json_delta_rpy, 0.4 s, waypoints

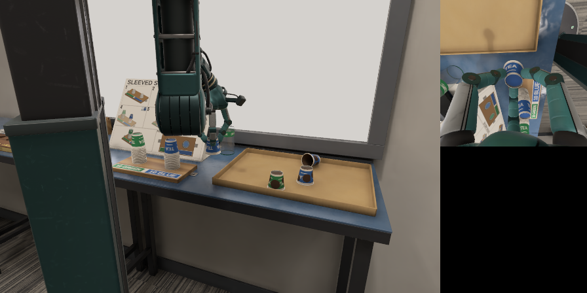R 214 235 118, 1 0 -100, -97 -24 -1, 30, tips 0 -24 152, 21 12 152, -20 11 152. Base. Camera -27 -532 356, 31 90 -31, 94 -33 -1

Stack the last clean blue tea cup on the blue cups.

{"arm": {"position": {"x": -78.1, "y": 49.9, "z": 44.0}, "rotation": {"roll": -0.1, "pitch": 0.6, "yaw": 25.7}, "grip": 0.10, "thumb": {"thumb_x": 0.0, "thumb_y": 4.5, "thumb_z": -1.8}, "index": {"index_x": -6.3, "index_y": -3.0, "index_z": -2.4}, "middle": {"middle_x": 5.6, "middle_y": -3.2, "middle_z": -2.3}}, "base": {"forward": 0.2, "left": -0.1, "turn_left": 0.0}}
